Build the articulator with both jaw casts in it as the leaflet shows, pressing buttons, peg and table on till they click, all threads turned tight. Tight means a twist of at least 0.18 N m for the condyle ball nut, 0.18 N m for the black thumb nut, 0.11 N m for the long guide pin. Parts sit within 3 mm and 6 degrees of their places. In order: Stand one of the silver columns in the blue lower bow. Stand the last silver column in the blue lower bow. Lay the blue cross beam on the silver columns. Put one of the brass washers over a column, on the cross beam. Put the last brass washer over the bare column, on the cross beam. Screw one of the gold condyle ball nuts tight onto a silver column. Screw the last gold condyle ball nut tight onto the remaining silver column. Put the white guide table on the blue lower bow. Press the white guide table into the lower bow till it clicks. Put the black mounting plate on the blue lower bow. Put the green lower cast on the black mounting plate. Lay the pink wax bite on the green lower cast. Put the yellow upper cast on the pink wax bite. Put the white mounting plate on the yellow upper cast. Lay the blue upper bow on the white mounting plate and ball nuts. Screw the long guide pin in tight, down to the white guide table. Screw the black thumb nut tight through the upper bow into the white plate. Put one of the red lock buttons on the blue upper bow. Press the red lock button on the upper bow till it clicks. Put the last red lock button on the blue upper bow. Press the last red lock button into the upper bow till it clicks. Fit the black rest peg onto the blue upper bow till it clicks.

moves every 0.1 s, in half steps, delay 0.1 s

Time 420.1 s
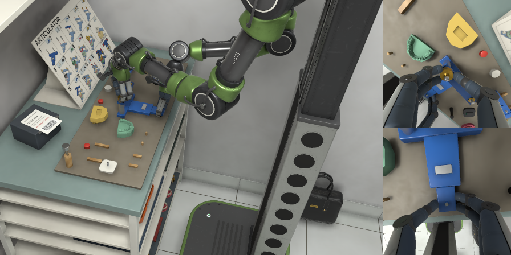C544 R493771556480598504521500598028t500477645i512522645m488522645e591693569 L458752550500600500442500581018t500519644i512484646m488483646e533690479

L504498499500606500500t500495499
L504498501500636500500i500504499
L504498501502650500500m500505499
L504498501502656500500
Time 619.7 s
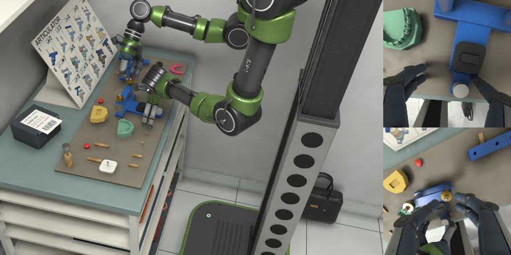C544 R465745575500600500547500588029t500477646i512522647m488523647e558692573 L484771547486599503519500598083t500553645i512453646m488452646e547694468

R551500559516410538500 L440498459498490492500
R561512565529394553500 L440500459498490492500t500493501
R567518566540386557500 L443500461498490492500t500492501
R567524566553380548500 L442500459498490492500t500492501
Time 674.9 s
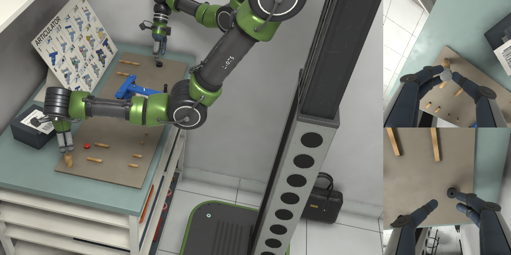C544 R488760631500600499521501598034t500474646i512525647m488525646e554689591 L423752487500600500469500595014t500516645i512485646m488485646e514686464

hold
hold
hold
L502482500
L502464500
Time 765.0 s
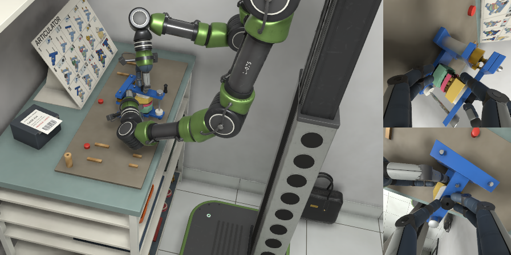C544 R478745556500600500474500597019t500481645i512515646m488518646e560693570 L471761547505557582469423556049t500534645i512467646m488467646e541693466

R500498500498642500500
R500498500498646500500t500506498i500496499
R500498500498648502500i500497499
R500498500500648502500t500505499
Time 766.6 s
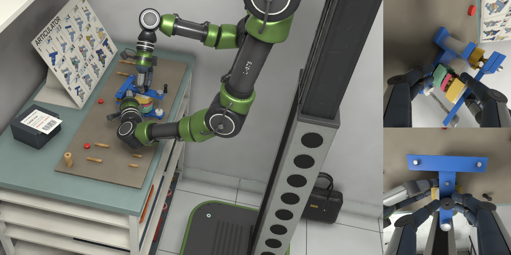C544 R478745556500600501509499600022t500479645i512517646m488520646e566693570 L471761547505558582469423556049t500534645i512467646m488467646e541693466

R504496497498442498500t500507498i500495499m500494499
R504498499500474498500t500510497i500493498m500492498
Rt500507498i500495498m500494498
Rt500508498i500495499m500493498
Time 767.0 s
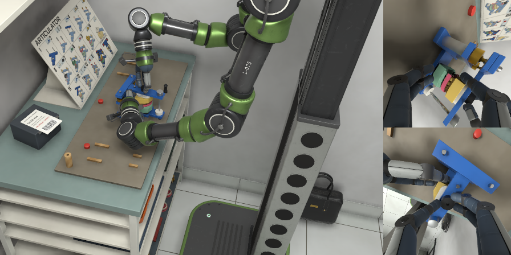C544 R478745556500600500466500594019t500480645i512515646m488518646e559692570 L471761546505557582469423556049t500534645i512467646m488467646e541693466

hold
hold
Rt500509497i500494498m500492498
R502498500500514500500
R502498500500554500500m500491497
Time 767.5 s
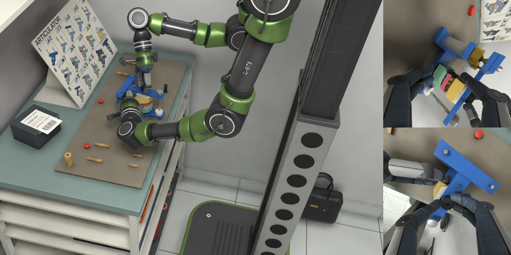C544 R478745556500600501465499594018t500481645i512515646m488518646e558692570 L471761546505557582469423556049t500534645i512467646m488467646e541693466

R500498500500596500500i500494498
R500498500500626500500
R500498500498640502500
R502498500498646502500
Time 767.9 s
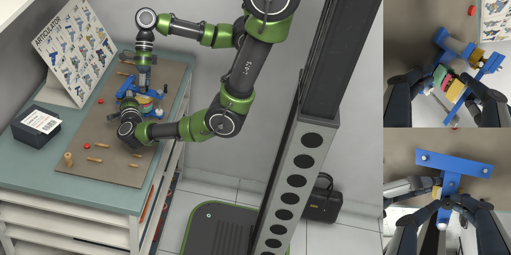C544 R478745556501600501513499599018t500481645i512514646m488518646e564693570 L471761547505557582469423556049t500534645i512467646m488467646e541693466

R500498500498648502500
R500498500498648502500
R500498500499636504500t500506498i500496499m500494498
R500498498499598504500t500501500i500499500m500499500
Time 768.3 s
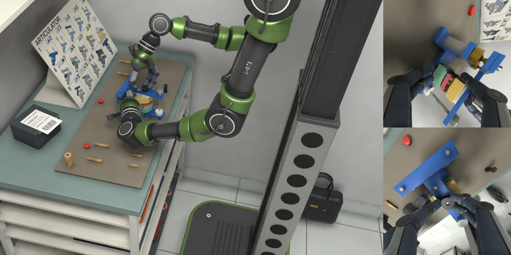C544 R478745557502600501581498559018t500481645i512514646m488518646e576694569 L471761547505557582469423556049t500534645i512467646m488467646e541693466

R500498498501546504500t500499500i500501500m500501500
R500498498500476502500t500498500i500502500m500502500
R502500500500418502500t500498500i500502500m500502500
R502500500500380502500
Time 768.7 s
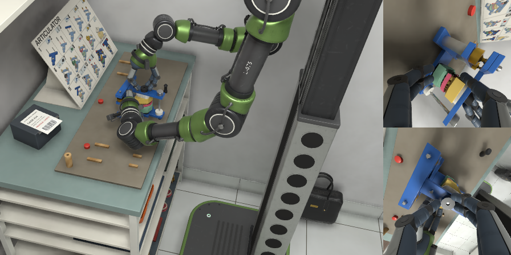C544 R478745556501600500591499541022t500479645i512516646m488520647e580694569 L471761547505557582468423556049t500534645i512467646m488467646e540693466

R502498498498362502500
R501496496498354502500
R502496498496352503500
R502498498496350501500
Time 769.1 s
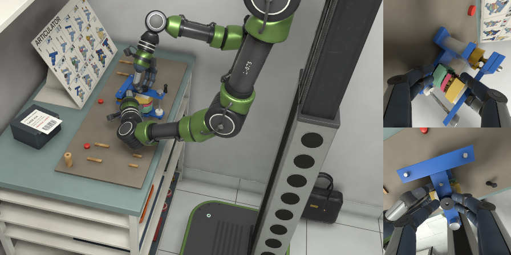C544 R478745556501600501540499592024t500478645i512517646m488521647e573694569 L471761547505558582468423556049t500534645i512467646m488467646e541693466

R502498498498360500500t500499500i500499500m500496500
R502496498498396500500t500503499i500497499m500497499
R504496499498448500500t500508498i500494498m500494498
R504498499500520498500t500511497i500492498m500493498
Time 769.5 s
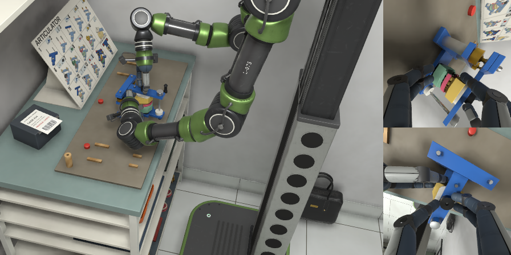C544 R478745556499600500472500596022t500478645i512516646m488518646e561693570 L471761547505558582469423556049t500534645i512467646m488467646e541693466

R502498500500582498500t500508497i500494498m500495498
R502498500500622500500i500494498m500494498
R502498502500640500500t500508498i500493498m500493498
R500498502498648500500t500509498
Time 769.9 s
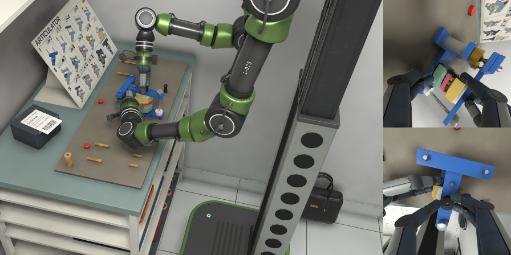C544 R478745556500600501510499599019t500480644i512515646m488517646e564693570 L471761547505557582469423556049t500534645i512467646m488467646e541693466

R500498500498650502500
R500498500498650502500t500509497
R500496498499640504500t500506498i500496499m500495499
R500496498499604504500t500502500i500499500m500499500
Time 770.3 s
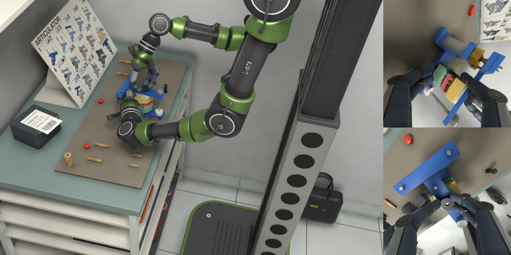C544 R478745557502600501579498561018t500480645i512514646m488517646e576694569 L471761547505557582469423556049t500534645i512467646m488467646e541693466

R497496496499554506500t500499500i500501500m500501500
R500498498499484504500t500497500i500502500m500502500
R502498498500426502500
R502498498500384502500
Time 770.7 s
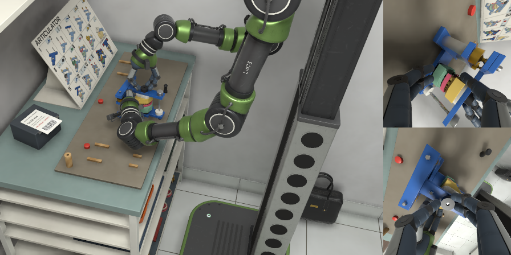C544 R478745557500600500591500541022t500478645i512516646m488520647e580694569 L471761547505558582469423556049t500534645i512467646m488467646e541693466

R501498496500364502500t500501500
R499498496498354502500
R502498498498352500500i500502500
R502496500498350500500
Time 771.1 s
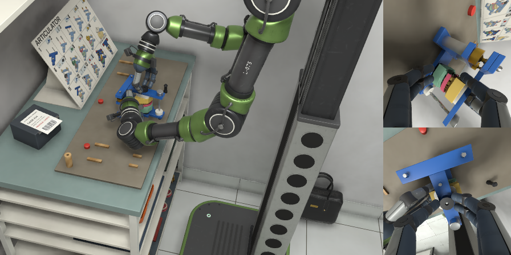C544 R478745556500600501542499591023t500478645i512517646m488520646e573694569 L471761547505558582469423556049t500534645i512467646m488467646e541693466

R504496499498358500500t500499500i500499500m500497500
R504496499496392501500t500502500m500498500
R504496497498440498500t500506499i500495499m500495499
R502498500498514498500t500510497i500493498m500494498
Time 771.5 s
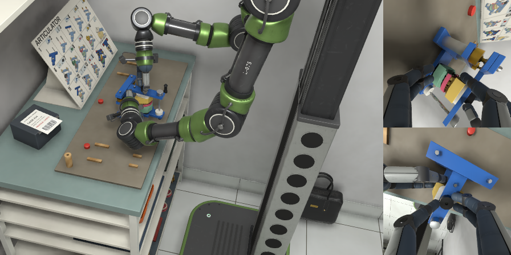C544 R478745556499600500472500596022t500478645i512516646m488518646e561693570 L471761547505558582469423556049t500534645i512467646m488467646e541693466

R500498500500576498500t500508497
R500498500500620500500t500508497i500493498m500493498
R500498500500638500500
R500498500500646500500t500508498
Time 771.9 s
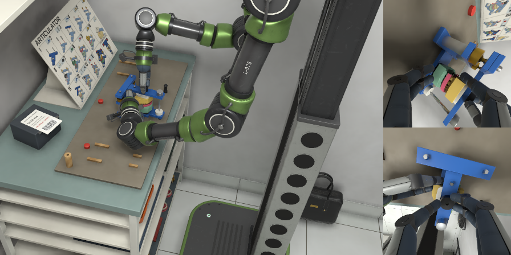C544 R478745556500600501509499600018t500480644i512514646m488517646e564693570 L471761547505557582469423556049t500534645i512467646m488467646e541693466

R500498500498648502500m500492498
R500498500498648502500t500509497m500491497
R500498500499642504500t500507498i500497499m500493498
R500496498499606504500t500502499i500499499m500498499
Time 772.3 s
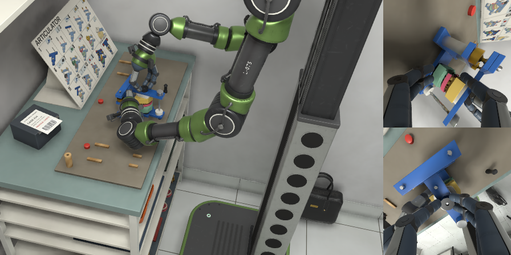C544 R478745557501600501578498562017t500481645i512512646m488518647e576694569 L471761547505557582468423556049t500534645i512467646m488467646e541693466

R502498500500460500500t500499500i500502500m500501500
Rt500497500i500504501m500501500
Rt500497500i500504501m500501500
hold
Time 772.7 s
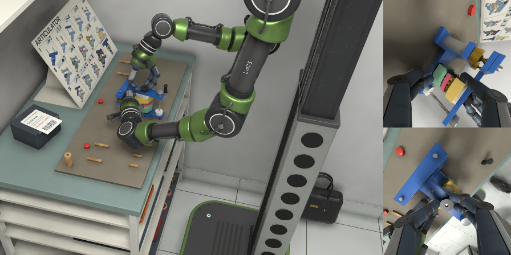C544 R478745557502600502581497558022t500477645i512514646m488519647e578694569 L471761547505558582469423556049t500534645i512467646m488467646e541693466

Rm500501500
Rt500502500i500501500
hold
R502500498498480500500t500501500i500505500m500501499
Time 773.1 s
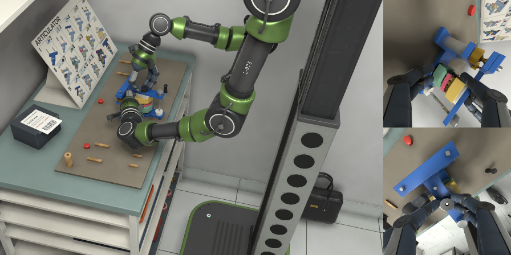C544 R478745557501600501573498568023t500478645i512516646m488520647e576694569 L471761547505557582469423556049t500534645i512467646m488467646e541693466

R502500498498446500500m500501499
R503500495498414500500m500501500
R503498495496394501500
R503498495496386503500
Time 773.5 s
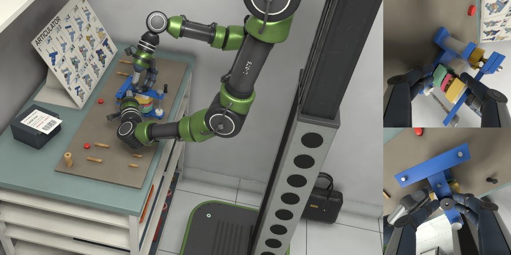C544 R478745556501600501550499586025t500478645i512520646m488521646e574694569 L471761547505558582468423556049t500534645i512467646m488467646e541693466

R501496496496384503500t500501500
R503496495496400503500t500498501i500497501m500495500
R502496498496430501500
R502498500498462500500i500496501m500495500
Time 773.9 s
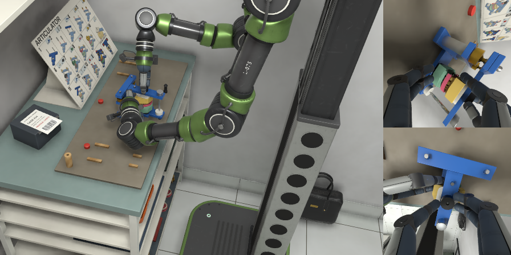C544 R478745556500600500493500600025t500477645i512519646m488520647e564693570 L471761547505558582469423556049t500534645i512467646m488467646e541693466

Rt500503499i500498499m500498499
R502498498500494500500t500514495i500492496m500491496
Rt500524490i500484493m500483493
R502498498t500525488i500482492m500480491
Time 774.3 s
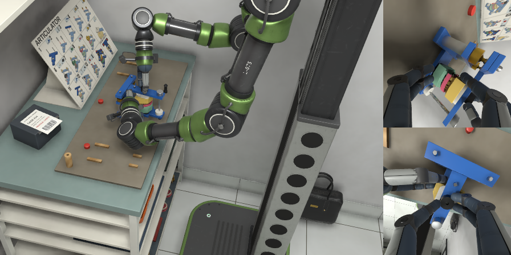C544 R478745556500600499482501598019t500481644i512515646m488517646e561693570 L471761547505558582469423556049t500534645i512467646m488467646e541693466

Rt500518492i500486494m500483493
R502498500t500520491i500484493m500481492
Rt500523489i500481492m500478491
Rt500526487i500479490m500476489
R502498500500506500500
R502498500500514500500
R502498500500522500500t500525487i500480491
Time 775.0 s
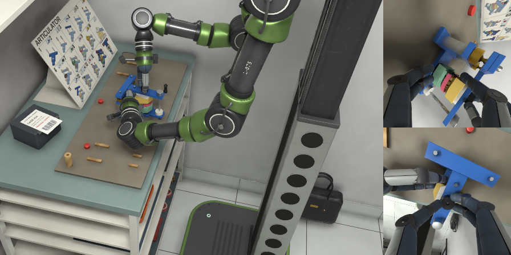C544 R478745556500600499483501598016t500482643i512515645m488517646e561693570 L471761547505558582469423556049t500534645i512467646m488467646e541693466

R502498500500528500500 Lt500501500
R500498500500530500500
R500498500500532500500
R500498500500532500500
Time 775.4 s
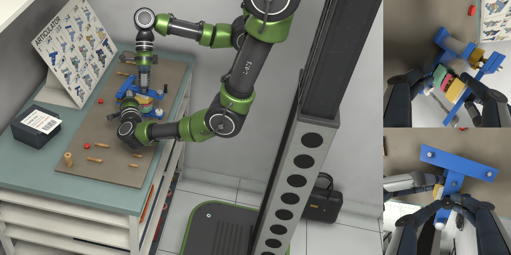C544 R478745556500600499496501600016t500483643i512514645m488517646e564693570 L471761547505558582469423556050t500535645i512467646m488467646e541693466

R502498500500532500500
R502498500500530500500 Lt500499500
R502498500500524500500
R502498500500518502500
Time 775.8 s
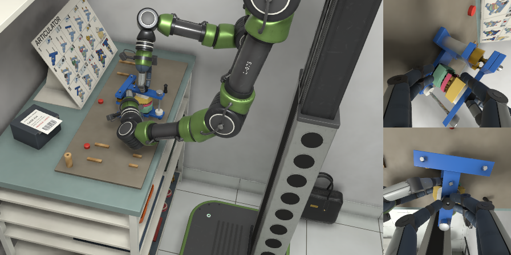C544 R478745556500600499512501599015t500483643i512514645m488517646e566693570 L471761547505558582468423556050t500535645i512467646m488467646e541693466

R502498500500514502500
R504498499500512500500t500523490m500474488
R504500501500512500500t500521490m500476490
R504502501502514500500t500521490i500482491m500476489
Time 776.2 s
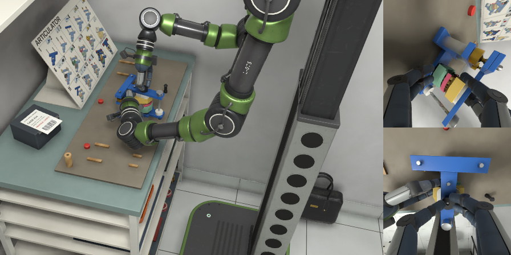C544 R478744556499600498521502598010t500488640i512512645m488517646e568694570 L471761547505558582468423556050t500535645i512467646m488467646e541693466

R502504502502522500500
R502504502502524500500 Lt500499500
R502504502502522500500
R502504502502516500500
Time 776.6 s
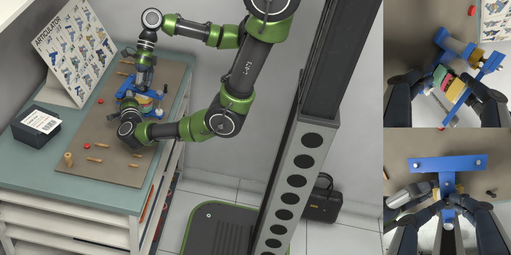C544 R478744556499600498530502595010t500488641i512512645m488517646e569694570 L471761546505557582468423556050t500535645i512467646m488467646e541693466

R502504502502514500500
R502504502502512500500 Lt500498500
R502504502502512500500
R502504502502512498500
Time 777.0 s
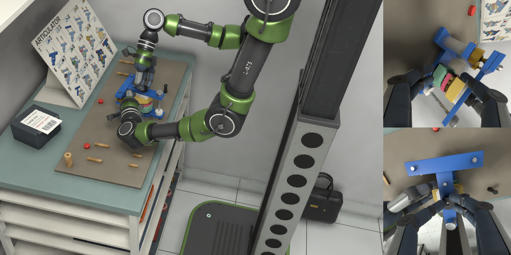C544 R478744556499600498537502593010t500488641i512512645m488517646e571694569 L471761547505558582468423556050t500534646i512467646m488467646e540693466

R502504502502514498500
R502500500500500500500
hold
hold
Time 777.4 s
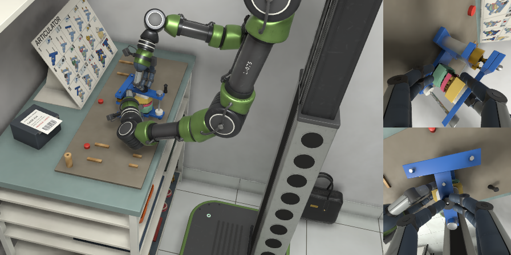C544 R478744556499600498541502591010t500488641i512512645m488517646e572694569 L471761547505557582468423556049t500534646i512467646m488467646e540693466

hold
Lt500499500
Rt500520490m500477490
Rt500510496i500491497m500489496
Rt500499500i500501500m500500501
Rt500498500i500502500m500501500
Rt500497500i500502499m500502499
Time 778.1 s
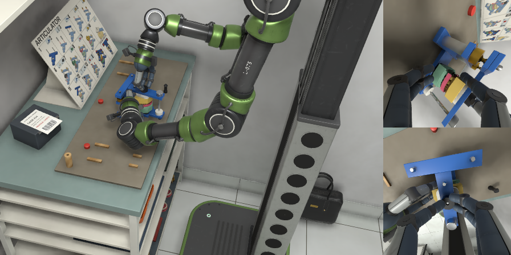C544 R478744556499600497540503592011t500488641i512513645m488518647e572694569 L471761547505557582468423556049t500534646i512467646m488467646e541693466

Rm500501499
Ri500501500
R504502497502488500500
R505506497506470499500t500495503i500505502
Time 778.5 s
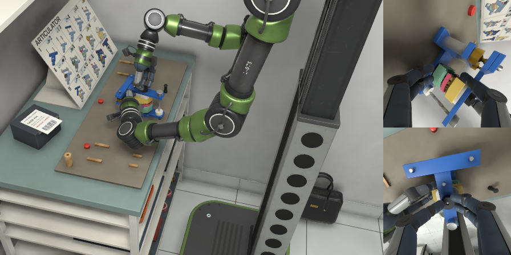C544 R478744556499600498540502592014t500487640i512515645m488520646e571694569 L471761547505557582468423556049t500534646i512467646m488467646e541693466

R506506499506464499500t500494505i500504502
R506506499504468497500t500495505
R506506499502480498500t500493503
Rt500502500i500496499m500496499
